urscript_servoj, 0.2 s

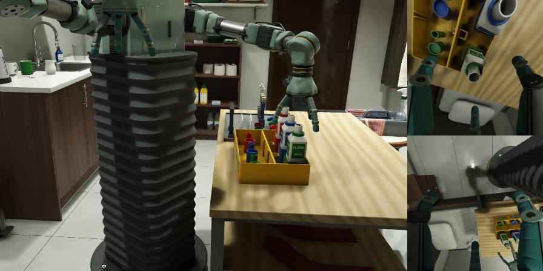R joints 112 71 -82 125 -120 140 95, 339 -345 438, 0 0 -100, 0 100 0, 142, tips 0 -82 147, 71 41 147, -71 41 147. L joints 79 17 -83 62 -138 107 101, 629 132 202, 4 3 -100, -2 100 3, 142, tips 0 81 147, 71 -41 147, -71 -41 147. Torso joints 488. Base. Camera 1130 -933 525, -62 72 -31, 75 66 1
servoj([1.9620, 1.2339, -1.4292, 2.1850, -2.0971, 2.4428, 1.6599]) # right
rq_move(0) # right
set_thumb([0.000, -0.082, 0.147]) # right
set_index([0.071, 0.041, 0.147]) # right
set_middle([-0.071, 0.041, 0.147]) # right
servoj([1.3871, 0.3049, -1.4427, 1.0768, -2.4014, 1.8588, 1.7633]) # left
rq_move(0) # left
set_thumb([0.000, 0.081, 0.147]) # left
set_index([0.071, -0.041, 0.147]) # left
set_middle([-0.071, -0.041, 0.147]) # left
set_torso([0.488])
set_base([0.000, 0.000, 0.0000])

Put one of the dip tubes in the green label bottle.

servoj([1.9621, 1.2333, -1.4285, 2.1859, -2.0966, 2.4430, 1.6615]) # right
servoj([1.3910, 0.3480, -1.4429, 1.1482, -2.4022, 1.8750, 1.7825]) # left
rq_move(23) # left
set_thumb([0.000, 0.069, 0.147]) # left
set_index([0.062, -0.036, 0.147]) # left
set_middle([-0.063, -0.036, 0.147]) # left
set_base([0.000, 0.000, -0.0004])
